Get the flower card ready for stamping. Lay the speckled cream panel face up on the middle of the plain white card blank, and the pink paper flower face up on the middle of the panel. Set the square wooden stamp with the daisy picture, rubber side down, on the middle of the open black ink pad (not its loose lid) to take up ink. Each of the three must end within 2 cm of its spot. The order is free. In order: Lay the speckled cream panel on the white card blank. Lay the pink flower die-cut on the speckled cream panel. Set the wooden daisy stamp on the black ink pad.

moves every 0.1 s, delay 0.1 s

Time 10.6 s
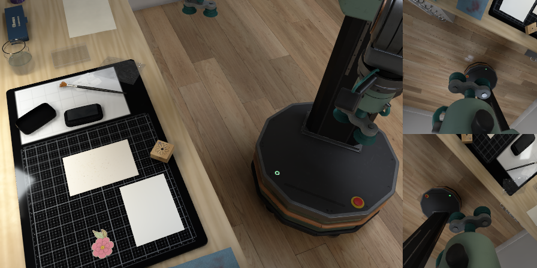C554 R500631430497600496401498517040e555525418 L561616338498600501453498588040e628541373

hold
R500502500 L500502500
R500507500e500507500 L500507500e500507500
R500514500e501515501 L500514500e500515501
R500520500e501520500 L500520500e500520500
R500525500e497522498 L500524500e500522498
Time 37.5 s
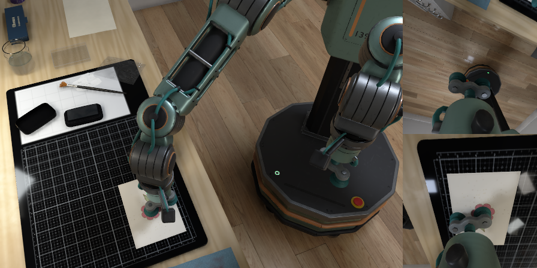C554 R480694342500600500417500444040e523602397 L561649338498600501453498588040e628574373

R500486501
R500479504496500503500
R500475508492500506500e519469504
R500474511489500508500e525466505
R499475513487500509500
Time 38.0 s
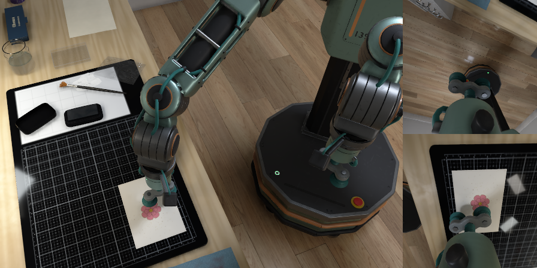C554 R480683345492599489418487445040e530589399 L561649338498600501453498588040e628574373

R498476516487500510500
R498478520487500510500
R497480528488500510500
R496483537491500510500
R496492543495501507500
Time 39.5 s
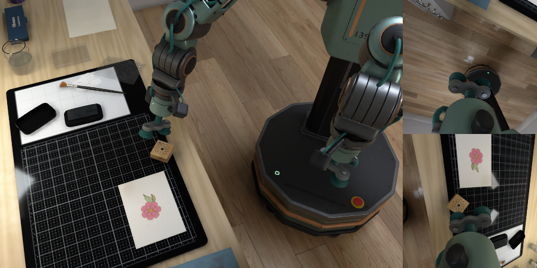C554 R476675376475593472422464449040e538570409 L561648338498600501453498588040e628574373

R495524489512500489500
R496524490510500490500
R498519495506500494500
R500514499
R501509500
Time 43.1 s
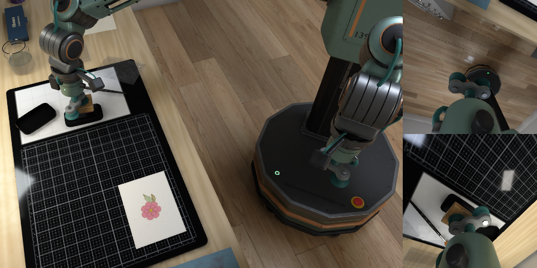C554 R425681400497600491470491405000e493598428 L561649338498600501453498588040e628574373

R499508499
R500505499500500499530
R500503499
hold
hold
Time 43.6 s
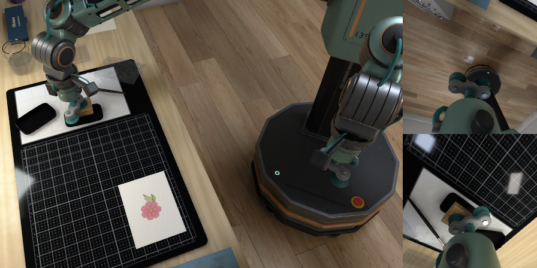C554 R424684400500600494471494405040e491602429 L561649338498600501453498588040e628574373

hold
hold
hold
hold
R500493500
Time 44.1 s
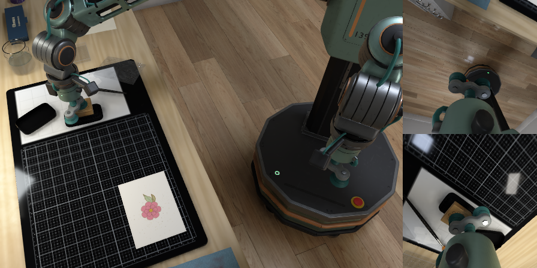C554 R424684400500600491470492405040e491601430 L561649338498600501453498588040e628574373

R501486500500500501500
R504480502499500505500
R508476503498500509500
R511474504498501513500
R514476507497501516500e543468471
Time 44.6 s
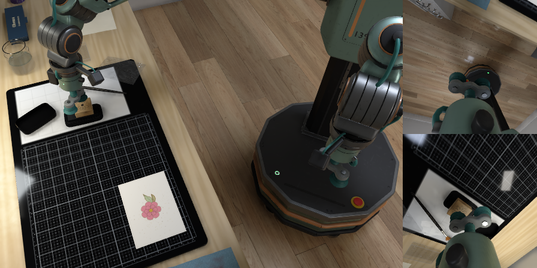C554 R427673401487598489471485405040e501588424 L561649338498600501453498588040e628574373

R519476510496501517500
R523477512495501516500
R523480512494500514500
R520484510495500511500
R513490507497500506500
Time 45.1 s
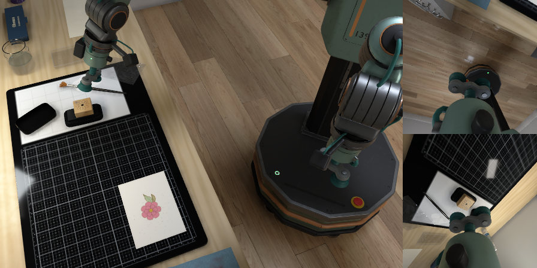C554 R438662407460589479477468408040e523574414 L561648338498600501453498588040e627574373

R505496503
R501500500500500500500
hold
R501500500
hold
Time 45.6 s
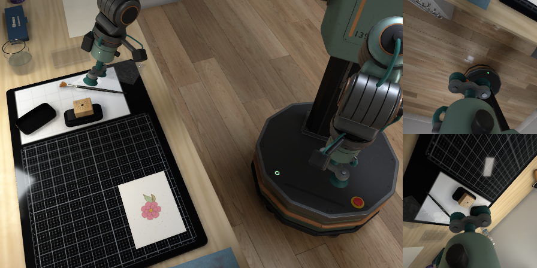C554 R439661408458588478478467408040e525573414 L561649338498600501453498588040e628574373

hold
hold
hold
hold
hold
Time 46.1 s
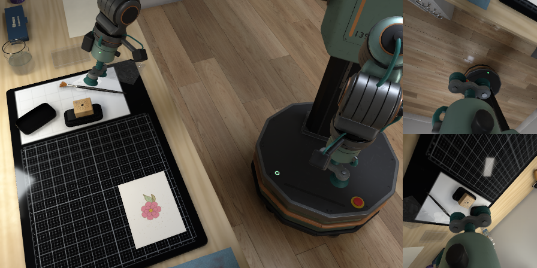C554 R440661408458588478478467408040e525573414 L561649338498600501453498588040e628574373

hold
hold
hold
hold
hold
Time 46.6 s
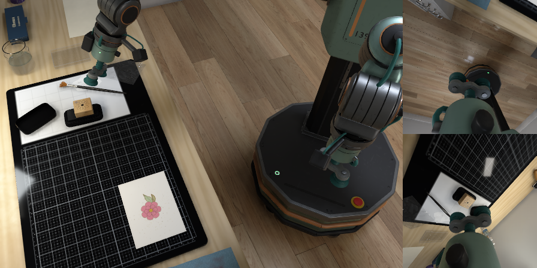C554 R440661408458588478478467408040e525573414 L561649338498600501453498588040e628574373

done
